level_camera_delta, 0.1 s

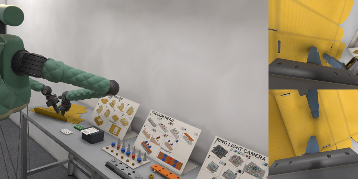R -527 837 2155, -22 92 34, 49 -20 85, 0. L -586 835 2216, 52 85 -6, 78 -51 -37, 0. Base. Camera 1704, 3 25 97, 99 -11 0

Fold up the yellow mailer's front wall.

R502512501499500500500 L469479536502500518540 B500500500
